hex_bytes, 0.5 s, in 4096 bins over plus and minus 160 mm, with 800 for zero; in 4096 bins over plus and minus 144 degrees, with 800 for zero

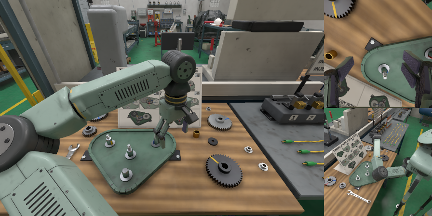R 40 355 341, 0 100 0, -83 0 -56, 96. Base. Camera 483, 0 57 82, 100 0 0

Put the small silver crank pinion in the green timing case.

25EBBE8787FE8045F54A2800800800
